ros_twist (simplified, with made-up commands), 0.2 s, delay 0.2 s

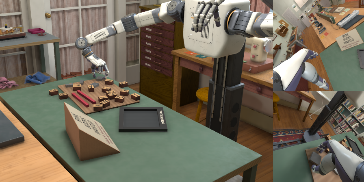R 368 -561 32, 0 0 -100, -59 81 0, 52, tips 15 13 124, 24 81 125, 6 80 125, -10 40 66, -22 39 59. L 478 346 500, 0 0 -100, -100 0 0, 96, tips 15 12 123, 21 -106 124, 4 -106 125, -13 -107 122, -28 -104 102. Base. Camera 1408 1172 744, -56 -74 -37, -80 60 1

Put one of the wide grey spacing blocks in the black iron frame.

right_twist: {linear: {x: -0.001, y: 0.000, z: -0.024}, angular: {x: 0.00, y: 0.00, z: 0.00}}
right_gripper: {position: 0.052}
right_thumb: {thumb_x: 0.000, thumb_y: 0.000, thumb_z: 0.000}
right_index: {index_x: 0.000, index_y: 0.000, index_z: 0.000}
right_middle: {middle_x: 0.000, middle_y: 0.000, middle_z: 0.000}
right_ring: {ring_x: 0.000, ring_y: 0.000, ring_z: 0.000}
right_little: {little_x: 0.000, little_y: 0.000, little_z: 0.000}
left_twist: {linear: {x: 0.000, y: 0.000, z: 0.000}, angular: {x: 0.00, y: 0.00, z: 0.00}}
left_gripper: {position: 0.096}
left_thumb: {thumb_x: 0.000, thumb_y: 0.000, thumb_z: 0.000}
left_index: {index_x: 0.000, index_y: 0.000, index_z: 0.000}
left_middle: {middle_x: 0.000, middle_y: 0.000, middle_z: 0.000}
left_ring: {ring_x: 0.000, ring_y: 0.000, ring_z: 0.000}
left_little: {little_x: 0.000, little_y: 0.000, little_z: 0.000}
cmd_vel: {linear: {x: 0.000, y: 0.000}, angular: {z: 0.00}}
